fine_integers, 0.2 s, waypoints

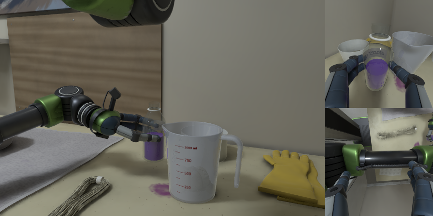R 241 -241 471, 0 0 -100, 100 0 0, 126, tips 0 -75 146, 12 74 147, -12 74 147. L 690 -181 106, 44 -86 -27, -90 -44 -7, 50, tips 0 30 148, 12 -36 149, -12 -38 149. Camera 137 -435 286, 91 37 -19, 38 -92 1
24084,-24097,47053,-22194,-22195,7,12610,0,-7483,14560,1152,7361,14675,-1152,7361,14675,69048,-18089,10609,17720,-11692,13969,4987,0,3004,14845,1152,-3626,14895,-1151,-3761,14874

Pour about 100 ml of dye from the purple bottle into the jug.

24099,-24105,47041,-22201,-22203,1,12610,0,-7483,14560,1152,7360,14675,-1151,7360,14675,72829,-19366,12294,18802,-11875,15973,3547,0,1167,14441,1152,-2123,14685,-1151,-2228,14675
